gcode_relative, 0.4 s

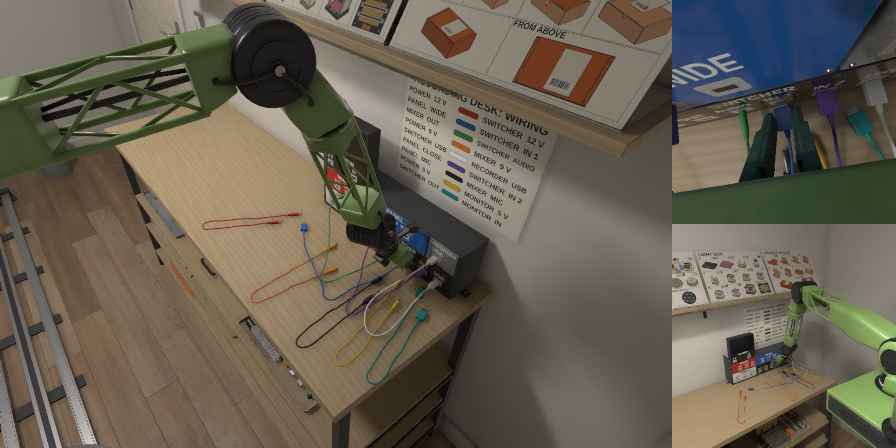R 1078 -102 850, 57 7 -82, 13 -99 1, 20. Base. Camera 484 -692 1676, 41 65 -65, 85 -53 1

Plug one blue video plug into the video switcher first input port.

G91 G1 X10.1 Y1.2 Z-0.3 A0.0 B0.0 C0.0 S0.0
